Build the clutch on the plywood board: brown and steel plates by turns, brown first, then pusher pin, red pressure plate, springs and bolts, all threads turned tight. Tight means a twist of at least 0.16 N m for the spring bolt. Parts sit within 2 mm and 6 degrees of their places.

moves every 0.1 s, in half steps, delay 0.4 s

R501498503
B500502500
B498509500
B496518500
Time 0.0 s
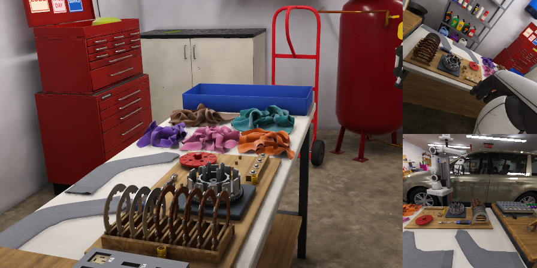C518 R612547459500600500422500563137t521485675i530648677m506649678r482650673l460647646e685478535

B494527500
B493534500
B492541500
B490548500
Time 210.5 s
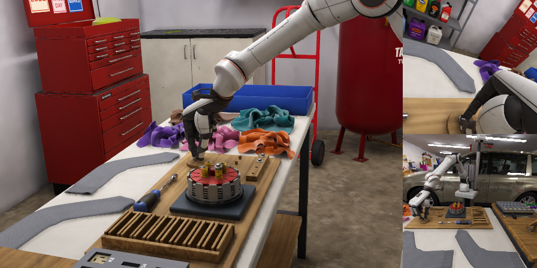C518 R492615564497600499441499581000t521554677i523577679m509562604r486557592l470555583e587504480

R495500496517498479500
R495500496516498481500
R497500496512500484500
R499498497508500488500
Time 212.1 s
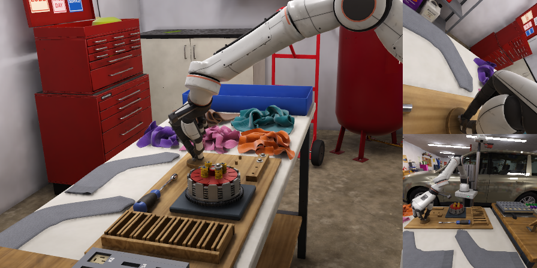C518 R491615563523596518440499580000t521555677i523575678m509562604r486557592l470555583e579509476

R511496505478502532500i500501500
R508496506480502528500
R509498504484502523500
R507500503485500522500
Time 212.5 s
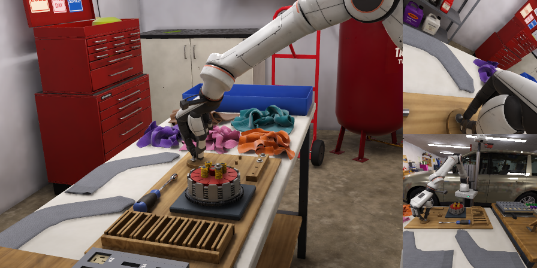C518 R492615563504600504442499581000t521554677i523579678m509562605r486557594l469555584e585505479

R507500503486500520500
R507498503486502520500
R508498502486502520500
R507500503489500519500
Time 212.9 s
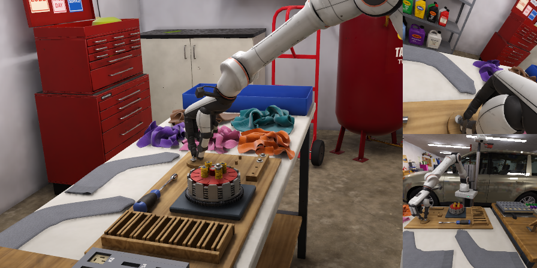C518 R492615564488599493443498582000t521554677i523579678m509562605r486557594l469555584e589503481

R505500504488500521500
R505502503485502522500
R507502503481502524500
R509502504481502526500
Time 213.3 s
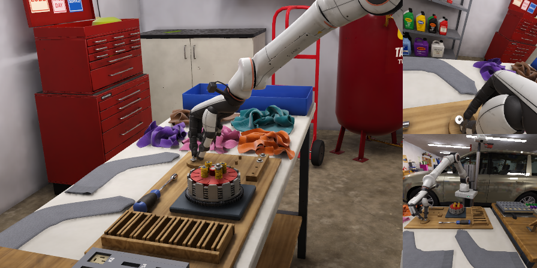C518 R493615564473595483443498582000t521554677i523579678m509562605r486557594l469555584e593503485

R509504504479502530500
R507506503476502535500
R507510503475502537500
R507512503475502537500
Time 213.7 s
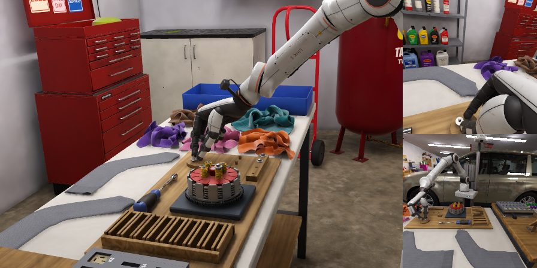C518 R493616565457586473445499583000t521554677i523579678m509562605r486557594l469555584e596505489

R506512501478500532500
R506510501481500524500
R504506500488502516500
R502504496494502508500
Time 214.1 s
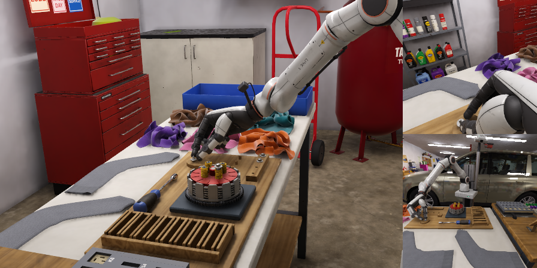C518 R493617565437567460446499584000t521554677i523579678m509562605r486557594l469555584e597511497

R500502496
hold
Rl501500501
hold
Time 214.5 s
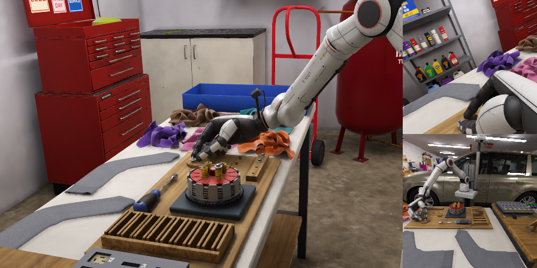C518 R494617565429555456447499585000t521554677i523579678m509562605r486557594l470555584e598516502

Rt500497500i499503500
R502498496t500493500i499507500
R502492496
R502480496501498498500
R503472493503498495500
R501472485509500486500
R498480477512500479500
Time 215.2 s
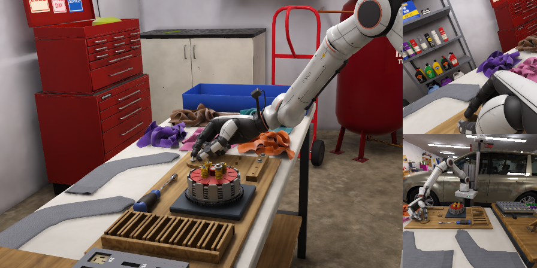C518 R493617565429555456447500585004t521548677i522584678m509562606r486557594l470555585e598516501

R494484471517498475500
R494492471517498475500
R495494478514500480500
R498496486509500486500
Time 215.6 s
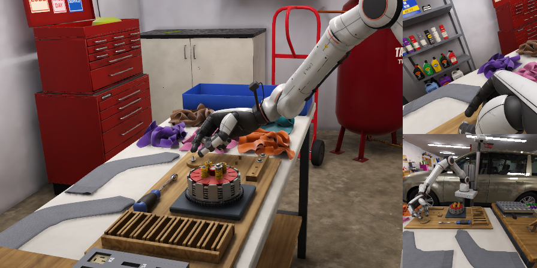C518 R494612563434563459447500585005t521547677i522585678m509562606r486557594l470555585e599509496

R501496494503498493500
hold
hold
R501502498
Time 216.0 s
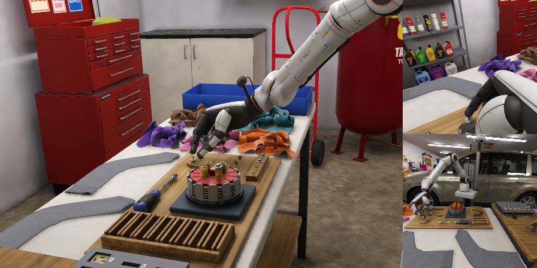C518 R493612559445576465447500585005t521547677i522585678m509562606r486557594l470555585e598503489

R500504500
R500506500
R502506501
R503508499
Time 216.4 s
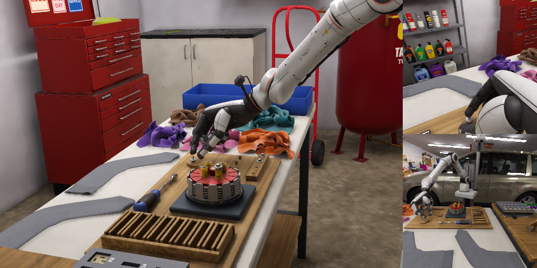C518 R493612558446577465446500584005t521547677i522585678m509562606r486557594l470555585e598503489

R504506500i499503501
R506506501
R510506503i499504501
R512508503
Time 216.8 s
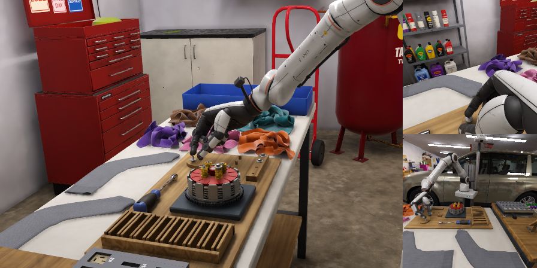C518 R493613559446576465446500584005t521547677i523584677m509562606r486557594l470555585e598504489

R512508503i498505502
R510508503i498506502
R508508502i498507502
R507508499
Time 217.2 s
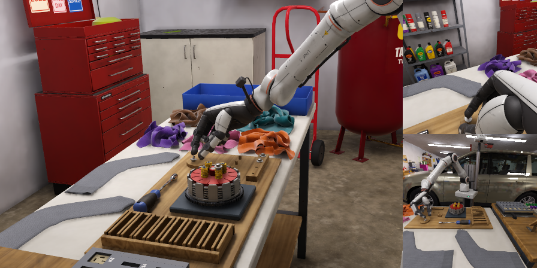C518 R494613560446576465446499584004t521547677i523583677m509562605r486557594l470555585e598504490

R505508498i499503500
Ri500500499
Ri500498499
Ri500498500
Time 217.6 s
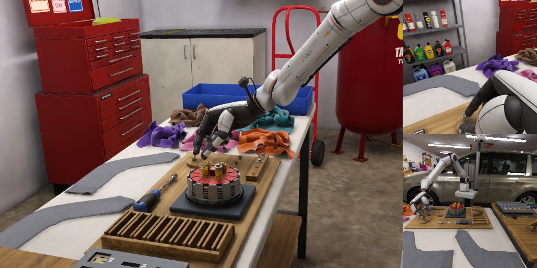C518 R496613561446577465446499584007t521547677i522589679m509562606r486557594l470555585e599504490

Ri500498500
hold
R501494498
R499490497
R493488492
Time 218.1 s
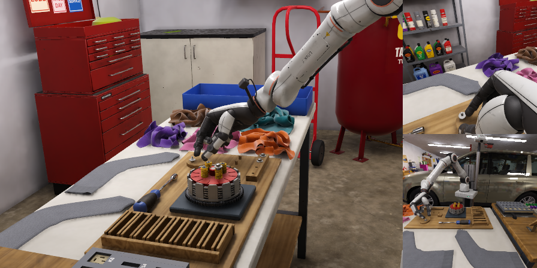C518 R496614560446577465446500584006t521547677i522587679m509562605r486557594l470555585e599504491

R486488487
R482490482
R480494481
R481500484
R487506489
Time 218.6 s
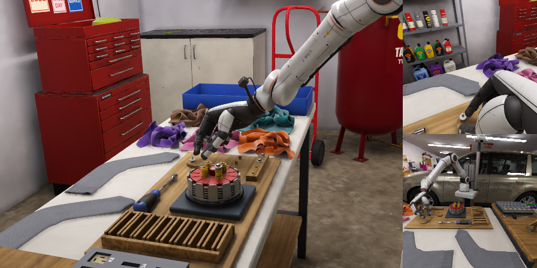C518 R495613560446577465446500584006t521547677i522586678m509562605r486557594l470555585e599504490

R496506494
R499504497
hold
hold
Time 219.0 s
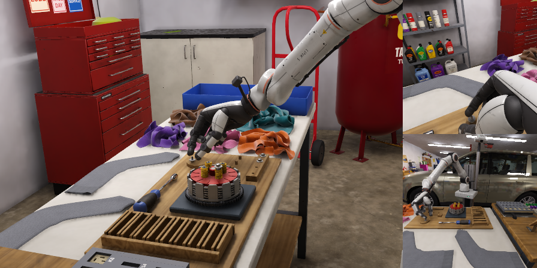C518 R491612557446577465446500584006t521547677i522586678m509562605r486557594l470555585e597503488

hold
R504498500
hold
R505498503
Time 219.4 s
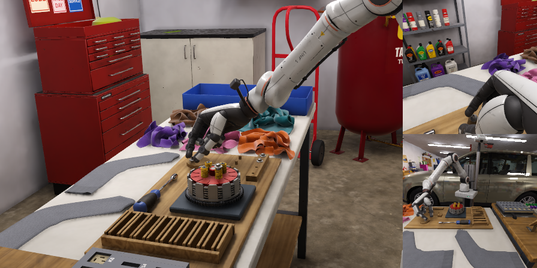C518 R490614556446577465446500584006t521547677i522586678m509562605r486557594l470555585e596504488

R506500505
R508498506
R509498504
R510498503
R510498503
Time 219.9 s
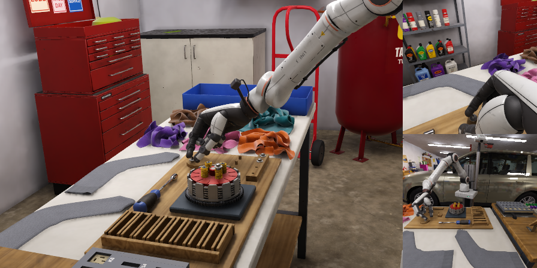C518 R491614556446577465446500584006t521547677i522586678m509562605r486557594l470555585e597504489

R507498503
R507500503
R507500503
R507500503
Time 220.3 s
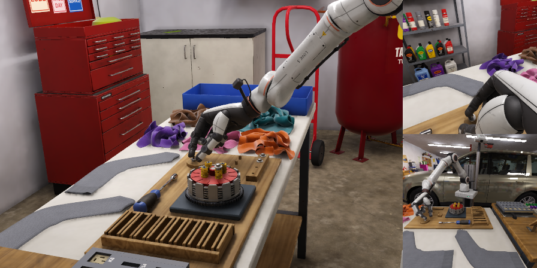C518 R492614557446577465446500584006t521547677i522586678m509562605r486557594l470555585e598504489

R506500501
R504500500
hold
hold
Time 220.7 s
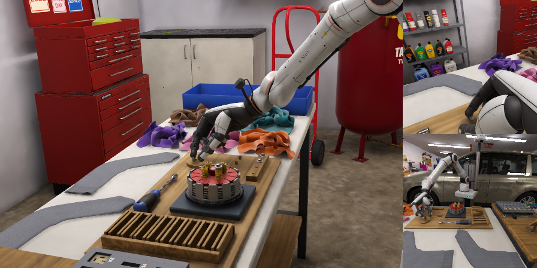C518 R494614559446577465446500584006t521547677i522586678m509562605r486557594l470555585e598504490

R503498499
hold
hold
hold
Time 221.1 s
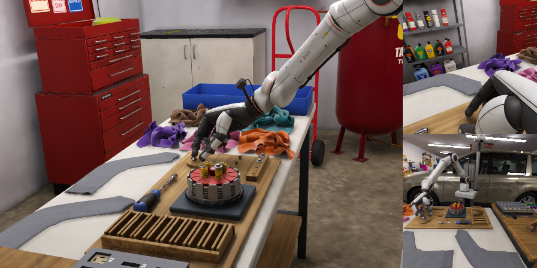C518 R494614559446577465446500584006t521547677i522586678m509562605r486557594l470555585e598504490

R500498500
R499498502
R498498504
R498496504
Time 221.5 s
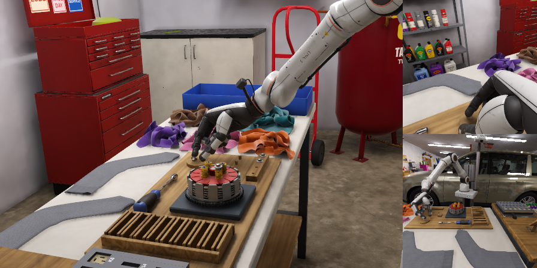C518 R495614559446577465446500584006t521547677i522586678m509562605r486557594l470555585e598504490

R500498504
R503498504
R503500504
R505498504
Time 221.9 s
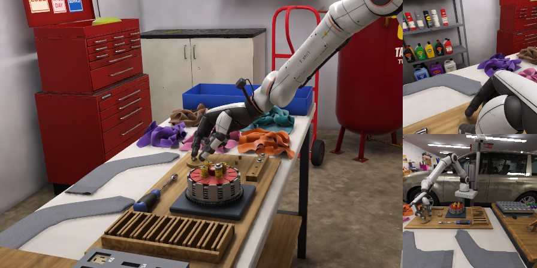C518 R494614560446577465446500584006t521547677i522586678m509562605r486557594l470555585e598504490

R504498506
R504498506
R503500504
R504498502
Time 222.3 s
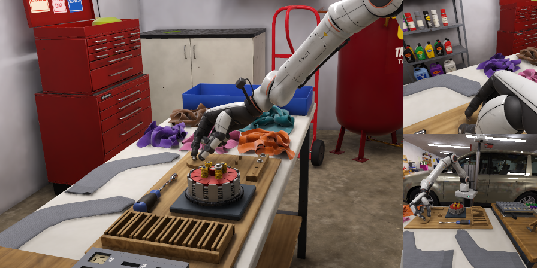C518 R494614561446577465446500584006t521547677i522586678m509562605r486557594l470555585e598505491

hold
hold
hold
hold
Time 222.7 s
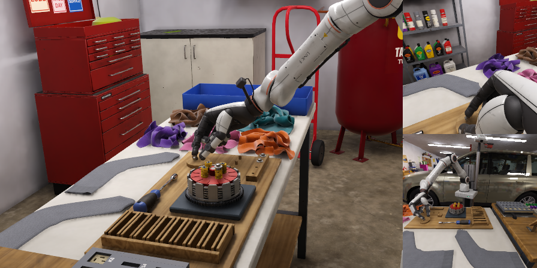C518 R495614562446577465446500584006t521547677i522586678m509562605r486557594l470555585e598505491

Ri500501500
R501500498
hold
R501498498
R501498498
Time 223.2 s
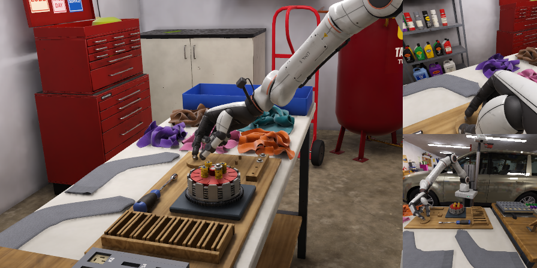C518 R495614562446577465446500584006t521547677i522586678m509562605r486557594l470555585e598505491

hold
hold
hold
R504498502
